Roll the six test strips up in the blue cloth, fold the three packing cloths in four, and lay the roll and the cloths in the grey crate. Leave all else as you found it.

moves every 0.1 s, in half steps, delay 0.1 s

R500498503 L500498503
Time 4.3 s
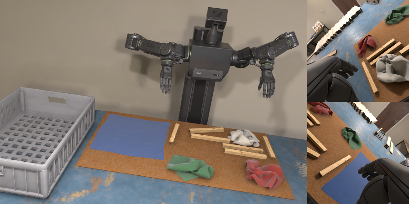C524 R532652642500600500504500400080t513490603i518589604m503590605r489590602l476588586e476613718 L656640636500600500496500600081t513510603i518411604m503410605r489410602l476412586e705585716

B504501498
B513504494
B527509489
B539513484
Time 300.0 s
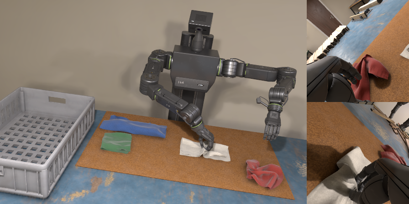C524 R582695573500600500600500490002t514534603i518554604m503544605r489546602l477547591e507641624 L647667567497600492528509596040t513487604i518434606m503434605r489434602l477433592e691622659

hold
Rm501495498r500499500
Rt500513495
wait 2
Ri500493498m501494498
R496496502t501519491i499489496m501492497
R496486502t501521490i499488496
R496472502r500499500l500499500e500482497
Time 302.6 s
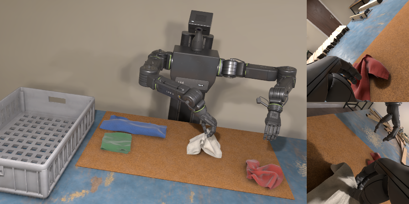C524 R582674572499600500600501490001t515536603i518553605m505545606r489543602l476545591e505630623 L647667567497600492528509596040t513487604i518434606m503434605r489434602l477433592e691621659

R490424497500504500500e500458503
R480428493500508500500
R463442486500518497500
R448460480500526497500
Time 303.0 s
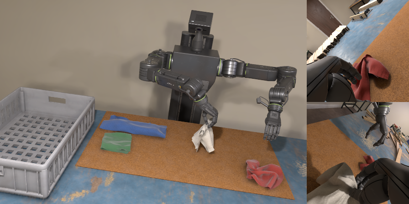C524 R580661571499600500599501487001t515536603i518553605m505545606r489543602l476545591e504623624 L647667567497600492528509596040t513487604i518434606m503434605r489434602l477433592e691621659

R437478475498534496500
R432488471500536497500
R432494471500538497500
R432496471498538499500e458488514
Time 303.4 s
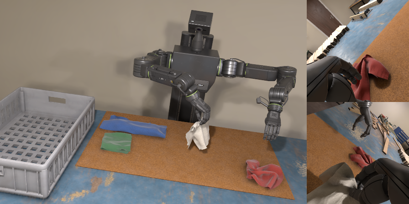C524 R569657566501600499595498469001t515536603i518553605m505545607r489543602l476545591e497621626 L647667567497600492528509596040t513487604i518434606m503434605r489434602l477433592e691621659

R429496472497538498500e457484516
R429496472497538498500
R429496472498538496500
R432498471500538497500
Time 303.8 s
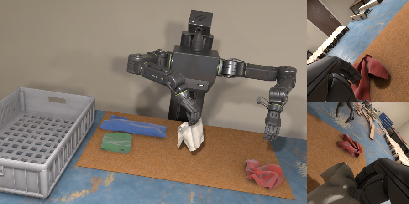C524 R558657561502600498585497448001t515536603i518553605m505545607r489543602l476545591e489618629 L647667567497600492528509596040t513487604i518434606m503434605r489434602l477433592e691621659

R434498473498538499500
R435498474497538498500
R440500474496538499500
R441502476497538498500
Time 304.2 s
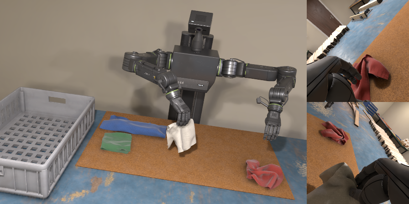C524 R547657556503600496571495430001t515536603i518553605m505545607r489543602l476545591e483617632 L647667567497600492528509596040t513487604i518434606m503434605r489434602l477433592e691621659

R444504475496538499500
R447504477496538499500e485490511
R450506477494536498500e489486509
R450506477494536498500
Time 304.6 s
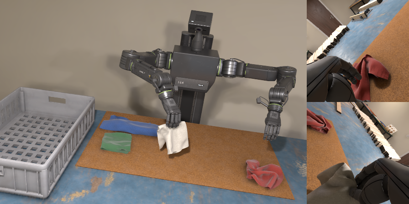C524 R537658551503600493553493416000t515536603i518553605m505545607r489543602l476545591e479616634 L647667567497600492528509596040t513487604i518434606m503434605r489434602l477433592e691621659

R449506476496538499500
R447506477496538499500
R447506477497538498500
R449506479496538499500
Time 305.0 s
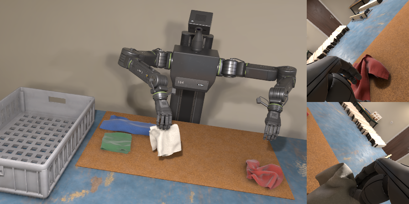C524 R529659547502599490534490406000t515536603i518553605m505545607r489543602l476545591e478614635 L647667567497600492528509596040t513487604i518434606m503434605r489434602l477433592e691621659

R452504478496536499500
R456504479496534499500
R461504482496530499500
R466504486496524499500
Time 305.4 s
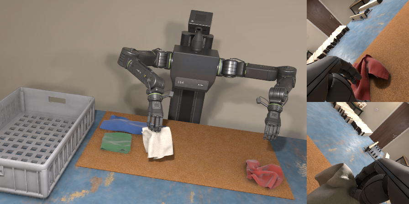C524 R521660543501599488513488402000t515536603i518553605m505545607r489543602l476545591e477613635 L647667567497600492528509596040t513487604i518434606m503434605r489434602l477433592e691621659

R473504490497518500500
R480502493498514499500
hold
hold
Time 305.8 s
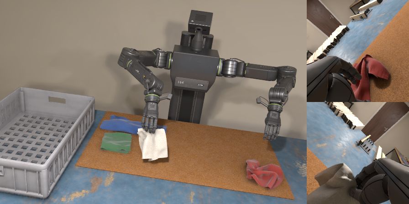C524 R516661540500599486502486401000t515536603i518553604m505545607r489543602l476545591e478614635 L647667567497600492528509596040t513487604i518434606m503434605r489434602l477433592e691621659

hold
hold
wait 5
R498502496490502500500e502496501
R497506490480502501500
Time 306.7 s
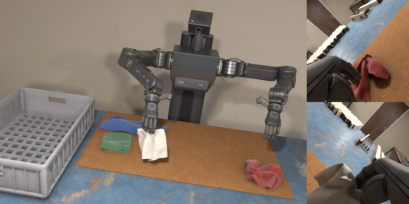C524 R516661540500599486501486401000t515536603i518553604m505545607r489543602l476545591e478614635 L647667567497600492528509596040t513487604i518434606m503434605r489434602l477433592e691621659

R497510483470504501500
R496512482466504500500
R495518489461504499500
R499522502461502499500
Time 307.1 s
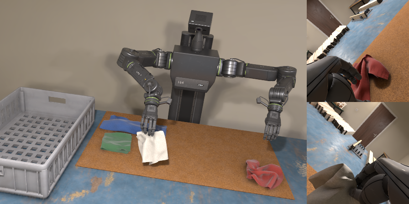C524 R516663537499595470499470405000t515536603i518553605m505545607r489543602l476545591e477615636 L647667567497600492528509596040t513487604i518434606m503434605r489434602l477433592e691621659

R502524521468502500500
R503524534478500499500
R503522544486500500500
R501522547491500499500
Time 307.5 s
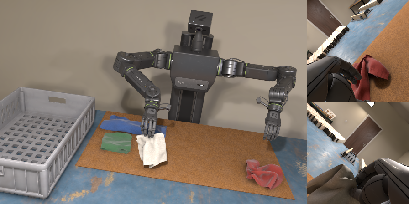C524 R516667539498589454498454411000t515536603i518553605m505545607r489543602l476545591e471621638 L647667567497600492528509596040t513487604i518434606m503434605r489434602l477433592e691621659

R503524548e475516519
R501524547e478512517
R501524547e482508514
R503524548502500501500
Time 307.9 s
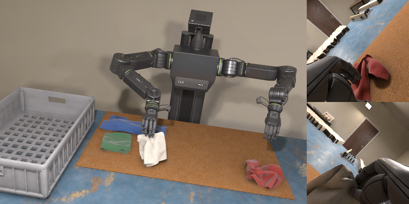C524 R517671547499587451498451413000t515536603i518553605m505545607r489543602l476545591e466625641 L647667567497600492528509596040t513487604i518434606m503434605r489434602l477433592e691621659

R504524547504500501500
R504524547
R502526546506500499500
R500528544507500500500
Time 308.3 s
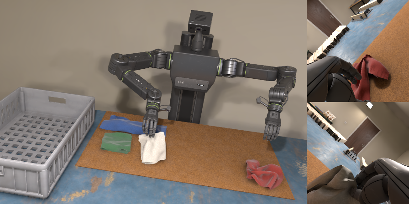C524 R517675555498588452498452412000t515536603i518553605m505545607r489543602l476545591e463626644 L647667567497600492528509596040t513487604i518434606m503434605r489434602l477433592e691621659

R503530541510500500500
R501530540512500501500
R502530538513500499500e498500503
R502528536511500498500
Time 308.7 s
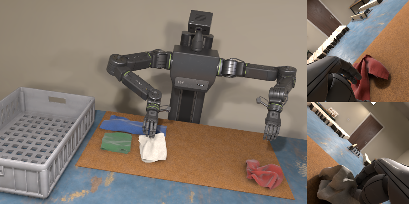C524 R518680562498590457498457410000t515536603i518553605m505545607r489543602l476545591e461628646 L647667567497600492528509596040t513487604i518434606m503434605r489434602l477433592e691621659

R501522530508500499500
R501516523507500500500
R500510514
hold
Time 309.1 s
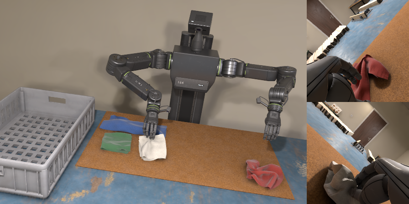C524 R518685567499593462498462407000t515536603i518553604m505545607r489543602l476545591e460628647 L647667567497600492528509596040t513487604i518434606m503434605r489434602l477433592e691621659

hold
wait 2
R499502509
R500506517503500500500
R500512524506500499500
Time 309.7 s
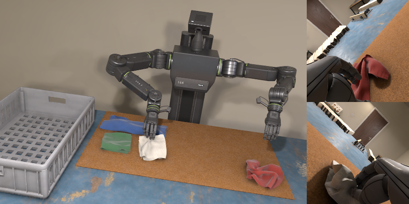C524 R518685567499593463498463407000t515536603i518553604m505545607r489543602l476545591e460628647 L647667567497600492528509596040t513487604i518434606m503434605r489434602l477433592e691621659

R500514527507500500500
R500518527507500500500
R503520527510500500500
R503522524510500500500
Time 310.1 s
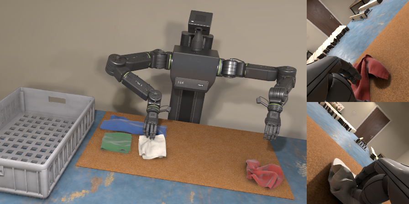C524 R518687571499594466498466406000t515536603i518553604m505545607r489543602l476545591e459629648 L647667567497600492528509596040t513487604i518434606m503434605r489434602l477433592e691621659

R501520523513500499500
R499518519510500500500
R500512514508500499500
R500508510
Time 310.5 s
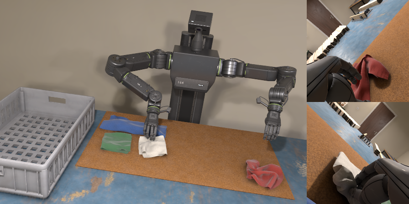C524 R519691575499596472498472404000t515536603i518553604m505545607r489543602l476545591e459630649 L647667567497600492528509596040t513487604i518434606m503434605r489434602l477433592e691621659

hold
hold
hold
R498498503t501520490
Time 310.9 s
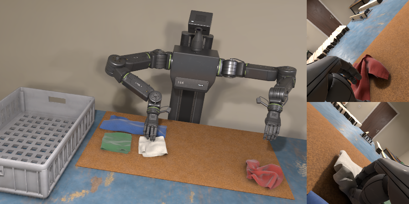C524 R519692576499597474498474403000t515536603i518553604m505545607r489543602l476545591e459630649 L647667567497600492528509596040t513487604i518434606m503434605r489434602l477433592e691621659

R498498506t499511495i499494498m499497497r500505500l499505501
R499496509t498492500i500505500m498511499r500513500l499514502e503492500
R499496509t497478502i500512501m499519499r500521500l500518501
R499496509t498475502i500512501m499516499l501517499
R499496509t499483501m500512499
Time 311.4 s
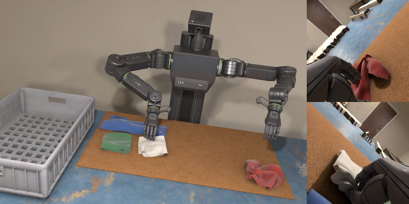C524 R519692577499597474498474403014t514529603i518558605m504554606r489555603l475557593e459629649 L647667567497600492528509596040t513487604i518434606m503434605r489434602l477433592e691621659

R499496509i500503500m500505500r500504500
R501496508t500499500l501502500
R501496508
R501496508
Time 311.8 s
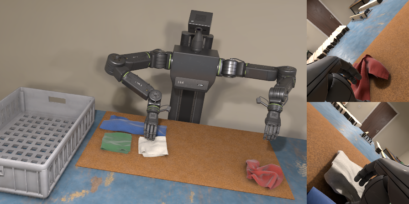C524 R519692578499597474498474403040t513513604i518566605m503566605r489566603l477567592e458629650 L647667567497600492528509596040t513487604i518434606m503434605r489434602l477433592e691621659

R499496509
R499496509
R499496509
R499496509
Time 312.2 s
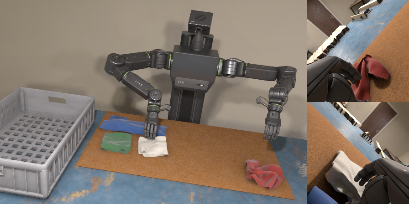C524 R519691580499597474497474403040t513513604i518566605m503566605r489566603l477568592e458629650 L647667567497600492528509596040t513487604i518434606m503434605r489434602l477433592e691621659

R499496509
R499496509
R500496507
R499496504
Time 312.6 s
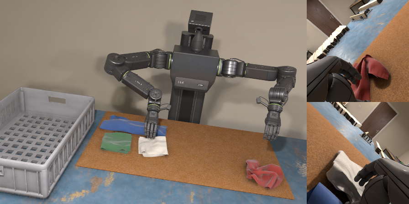C524 R519691581499597474498474403040t513513604i518566605m503566605r489566603l477568592e457629651 L647667567497600492528509596040t513487604i518434606m503434605r489434602l477433592e691621659

R500496503
hold
hold
R499498502
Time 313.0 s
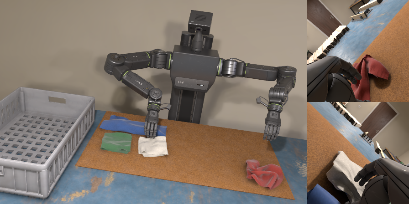C524 R519690581499597474498474403040t513513604i518566605m503566605r489566603l477568592e457629651 L647667567497600492528509596040t513487604i518434606m503434605r489434602l477433592e691621659

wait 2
R499488502
R500474503
R505454503500496500500
R510440507502492501500
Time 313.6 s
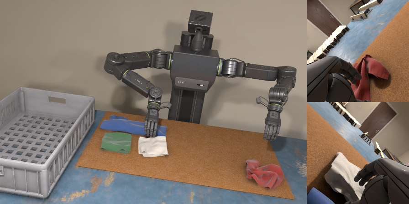C524 R519688581499597474497474403040t513513604i518566605m503566605r489566603l477568592e457628651 L647667567497600492528509596040t513487604i518434606m503434605r489434602l477433592e691621659

R525438510503482502500e499462504
R537442517504472501500e502460504
R548452519504464501500
R551460519506462502500
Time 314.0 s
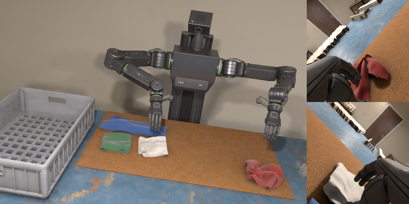C524 R524678583501597476509476403040t513513604i518566605m503566605r489566603l477568592e456622652 L647667567497600492528509596040t513487604i518434606m503434605r489434602l477433592e691621659

R552464520506462502500
R552466520506462502500
R548468519506464499500
R543470518506466499500
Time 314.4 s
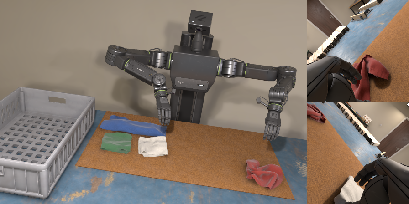C524 R533672586505598480531480407040t513513604i518566605m503566605r489566603l477568592e458617652 L647667567497600492528509596040t513487604i518434606m503434605r489434602l477433592e691621659

R537474517504470501500
R531478512504476501500
R523484509502482501500
R517488507503488500500e509484494
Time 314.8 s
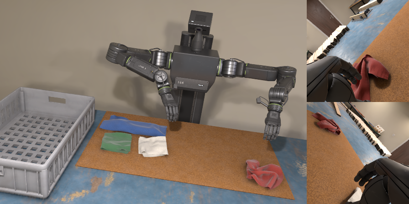C524 R539668588508598484546482413040t513513604i518566605m503566605r489566603l477568592e459613651 L647667567497600492528509596040t513487604i518434606m503434605r489434602l477433592e691621659

hold
hold
hold
hold
L492502494501498498500t500497500i500502500m500501500r500502500l500502500
